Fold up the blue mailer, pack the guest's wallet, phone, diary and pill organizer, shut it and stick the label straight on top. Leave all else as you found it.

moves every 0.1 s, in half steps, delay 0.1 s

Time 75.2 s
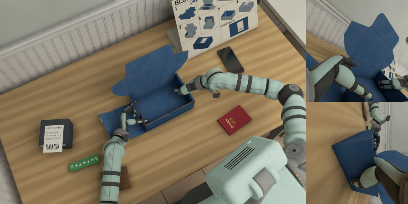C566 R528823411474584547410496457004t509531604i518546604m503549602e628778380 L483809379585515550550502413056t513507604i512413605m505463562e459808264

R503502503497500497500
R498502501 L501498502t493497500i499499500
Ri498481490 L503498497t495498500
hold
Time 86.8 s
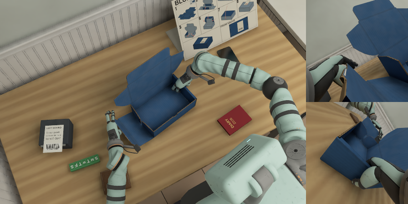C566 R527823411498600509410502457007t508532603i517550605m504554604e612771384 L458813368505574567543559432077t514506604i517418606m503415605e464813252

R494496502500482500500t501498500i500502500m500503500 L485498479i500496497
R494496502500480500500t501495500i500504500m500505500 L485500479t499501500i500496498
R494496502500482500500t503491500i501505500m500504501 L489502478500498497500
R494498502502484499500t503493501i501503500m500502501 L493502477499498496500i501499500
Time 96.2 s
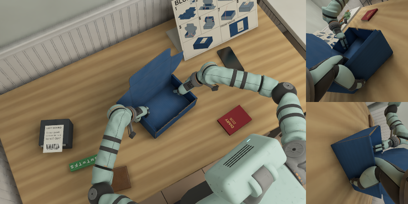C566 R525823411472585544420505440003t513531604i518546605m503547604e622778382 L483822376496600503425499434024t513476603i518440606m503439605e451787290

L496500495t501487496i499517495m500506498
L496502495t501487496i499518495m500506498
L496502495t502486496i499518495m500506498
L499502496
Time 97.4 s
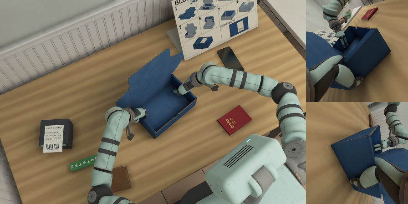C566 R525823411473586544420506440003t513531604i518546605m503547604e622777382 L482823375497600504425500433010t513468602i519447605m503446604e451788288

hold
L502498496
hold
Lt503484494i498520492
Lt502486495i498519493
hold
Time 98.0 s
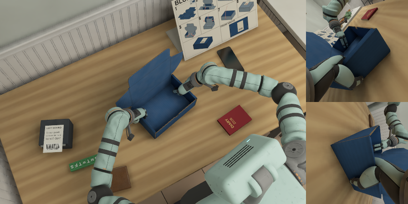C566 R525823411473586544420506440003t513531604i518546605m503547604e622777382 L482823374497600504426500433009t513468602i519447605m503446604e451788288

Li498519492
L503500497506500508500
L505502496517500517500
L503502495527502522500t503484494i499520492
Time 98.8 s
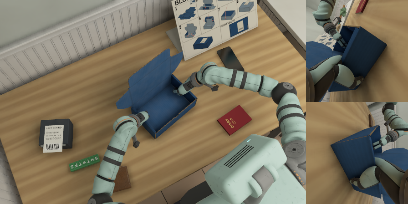C566 R525823411473586544420506440003t513531604i518546605m503547604e622777382 L482823374480595523425500433007t513468602i520450605m504448603e451793281

L502512493534500518500t503471485
L501516492531502515500
L499520490526504512500t502469484
L498526491518504506500t502469483
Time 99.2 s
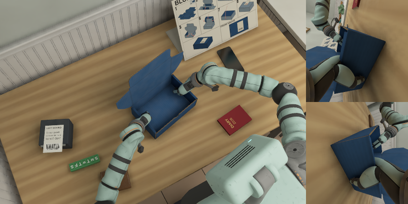C566 R526823411473585544420506440003t513531604i518546605m503547604e622777382 L482822374468586539427503432004t515471604i518455604m504453602e452797276

L496532493507506496500
L496530495508506504500
L498524494518506519500
L499524493517506517500
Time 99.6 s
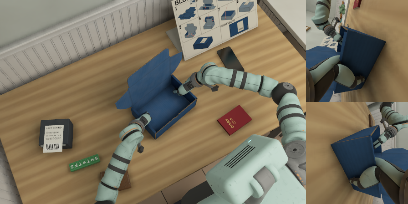C566 R526823411473586544420506440004t514531604i519546605m503547605e622777382 L483823374469587537427503431004t515471604i518455604m504453602e452797277

L498526494508506506500
L496524495507506502500
hold
L497522497512504505500
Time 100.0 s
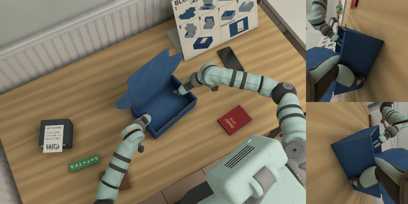C566 R526824411473586544420506440004t514531604i519546605m503547605e622777382 L483823374467587536427500432004t515470603i517455604m504453602e452796278

hold
hold
hold
R500494503t503530484i498481490 L496512495t502472486i499517492m500502499
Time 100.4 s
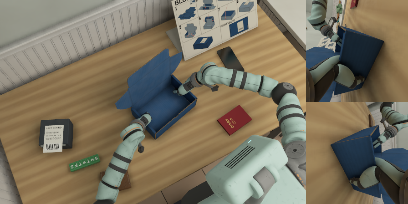C566 R526823411474586544420506440004t514531604i519546605m503547605e622777382 L483823374467587536427500432004t515470603i517455604m504453602e452797278

R498490504500498503500t502525488i498485492m501493496 L496502495t501477490i499513494m500500499
R498490504490500495500t501521491i498487494m501494497 L497502497t501482492i499511495m500499500
R500492506476502487500t501518493i499489495m501495498 Lt500485494i500509496m500498501
R498494507466500479500t501516494i499490496 L499504498508504504500t499487495i501508496m500498501
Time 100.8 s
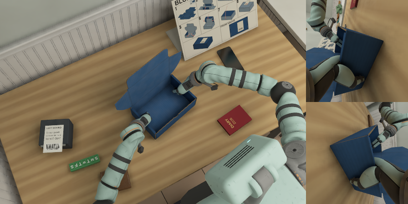C566 R525822411476588541420506440004t513531604i518547605m503548605e620776383 L482823374466587537426500432005t515470603i516454604m504452602e452797277

R498494507464500476500t502514495i501491496m500495498 Lt499488496i501507497m500498501
R498494507462502474500t502512496i500491497 Lt498489496
R498496507465504474500 Lt498490497i499506498m500498501
R500496503479502484500t501511496m500495498
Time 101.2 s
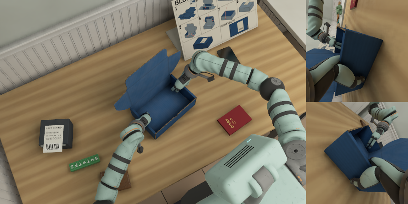C566 R525822412493599516421504439005t513531604i518548605m503549605e607771384 L482823374466586538426500433007t515471604i518454604m504450603e452796277

Rt501510496 L502504499t498490497i499505498
Rt501510497i499491497
Lt498491497
Ri500492497 L500504497i500504498
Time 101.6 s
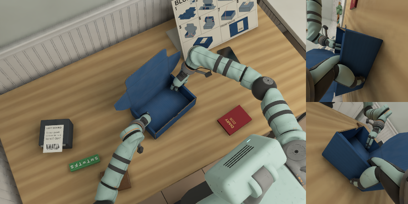C566 R525822412499600506421503439005t513531604i518548606m503549605e601770384 L482823374466586538426501433008t515471604i517453605m504449604e452797277

L498510494t498492498i500504499m500499500
L498516491507502502500t498493498i500503499
Rt502509497 L498518491517502504500t498494498
L498522491524502506500t499495498
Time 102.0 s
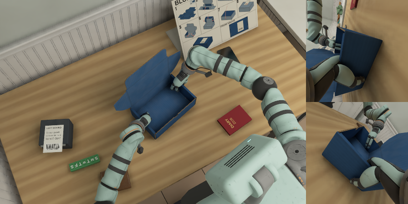C566 R525822412499600506420503439005t513531604i519548606m503549605e601770384 L482823374467586539426502433008t515471604i518453605m504448604e452797276

L495524491513502500500
L494528492500504494500m500499500
L495526494506506508500i500502499
L495522494515504521500
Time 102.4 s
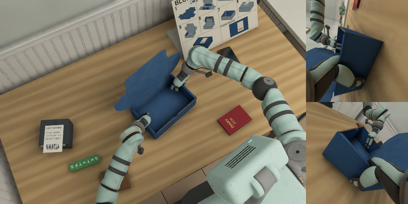C566 R525821411499600506420503439005t513531604i519548606m503550605e601770384 L483823373468587539427504432009t513472604i517454604m504447604e452797275

L496522495506504516500
L496524495495504504500
L495522497498504501500
hold
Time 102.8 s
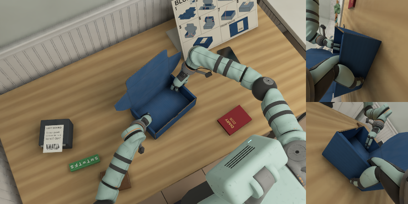C566 R525822411499600506421503439005t513531604i519548606m503549605e601770384 L483824373465587535426497433009t512471604i518452605m504447604e452796277

hold
R498492501t501507498i499493497m500496499 L495512497t501497499i500503499
R498488501t500502499i500498499m500499499 L495504497t500499500i500501500e505514488
R500486503t500499500i500501500m500501500 L495498497t500501500i500499500
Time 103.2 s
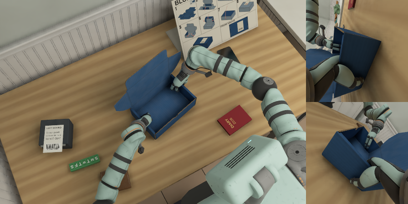C566 R525821411499600506420503439005t513531604i519548606m503550605e601770384 L482823373464586536426497433009t512471604i518452605m504447604e452796277

R501478502i500501500m500501500 L496484498t500502500i500499500m500498500
R502454499t500498500i500501500m500501500 L500448497502500499500t500502500i500499499m500497500
R502430493t500497500i500502500m500502500 L506412492496500493500t500503500i500499499m500496500
R507422484503496503500t500494500i500507500m500505500 L513408484483502483500t500506500i500493499m500494500
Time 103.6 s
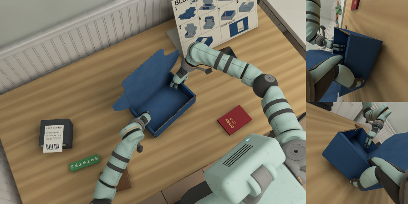C566 R524814412500600506420504440009t513529604i519551606m503552605e602767385 L482816373465587536426498433013t512473604i518449605m504445604e450794278

R511424475505492506500t500488500i499511499m500511500 L519420479472500474500t500512501i500486501m500489501
R515430469505492506500t500485500i499514499m500514500e532466507 L520430478470500471500t500512501i500487501
R517436467505492506500m500509500 L517440480471500469500i500491501m500495501
R510460478504494505500 L511462488482500481500
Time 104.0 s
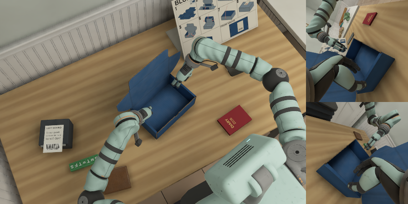C566 R527798407495599511423503436034t513517604i518563605m503564605e609759387 L486799368483597519425499434036t512484605i518437605m504434605e445781284

R504486492i500502500 L506486495492500494500
Lt501501500
hold
hold
